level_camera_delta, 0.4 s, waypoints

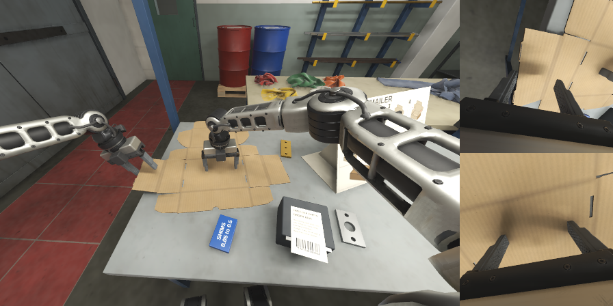R -34 459 398, 0 100 0, 99 0 11, 104. L -305 422 357, 32 95 3, 94 -32 8, 66. Base. Head -8 44. Camera 474, 0 69 72, 100 0 0

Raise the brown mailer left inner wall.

R500506500500500500500 L502498501500500497500 B500500500 E500499
